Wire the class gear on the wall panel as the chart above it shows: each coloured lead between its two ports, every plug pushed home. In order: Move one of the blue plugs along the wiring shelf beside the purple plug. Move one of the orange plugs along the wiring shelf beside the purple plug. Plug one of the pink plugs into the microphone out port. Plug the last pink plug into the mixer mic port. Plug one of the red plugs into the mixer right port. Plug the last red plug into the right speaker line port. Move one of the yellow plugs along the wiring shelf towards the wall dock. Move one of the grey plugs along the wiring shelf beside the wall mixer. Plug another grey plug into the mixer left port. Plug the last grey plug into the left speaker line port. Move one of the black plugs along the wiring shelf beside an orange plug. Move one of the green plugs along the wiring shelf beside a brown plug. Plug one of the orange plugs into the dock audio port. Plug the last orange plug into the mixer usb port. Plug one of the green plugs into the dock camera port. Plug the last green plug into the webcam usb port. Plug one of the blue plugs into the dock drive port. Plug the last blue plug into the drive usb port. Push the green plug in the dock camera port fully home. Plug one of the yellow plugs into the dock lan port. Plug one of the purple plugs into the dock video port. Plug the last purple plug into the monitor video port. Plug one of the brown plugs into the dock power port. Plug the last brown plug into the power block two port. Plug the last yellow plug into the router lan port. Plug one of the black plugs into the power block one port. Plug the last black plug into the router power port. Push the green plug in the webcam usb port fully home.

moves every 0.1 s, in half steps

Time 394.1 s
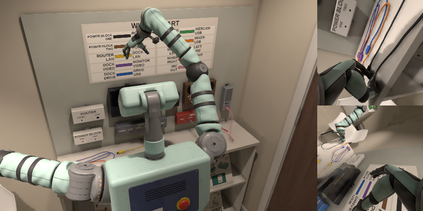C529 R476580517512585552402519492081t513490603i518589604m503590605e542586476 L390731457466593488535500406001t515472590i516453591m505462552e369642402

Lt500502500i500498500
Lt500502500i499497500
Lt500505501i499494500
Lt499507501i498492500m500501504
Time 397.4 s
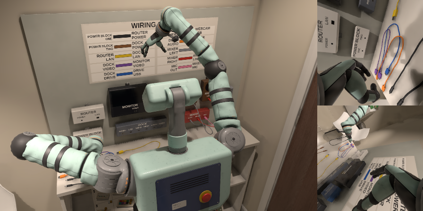C529 R500580525512585552402518492081t513490603i518589604m503590605e566586484 L409703472452586485531501405013t514478591i514443592m505463562e393627408

B500436498
B500434498
B500435498
B500437499
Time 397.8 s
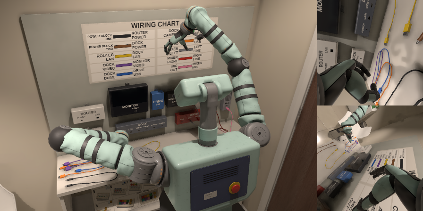C529 R524580534512585552402518493081t513490603i518589604m503590605e593586494 L433703481452586485531501405013t514478591i514443592m505463562e420627418

B500441499
B499447498
B499455498
B500463499
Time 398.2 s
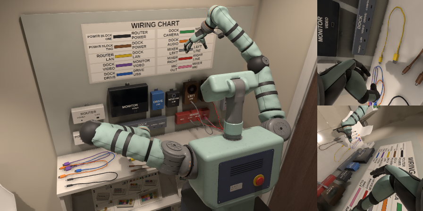C529 R552580544512585551402518493081t513490603i518589604m503590605e616586501 L460703491451586485530501405013t514478591i514443592m505463562e443627427

B500474500
B500485500
hold
hold
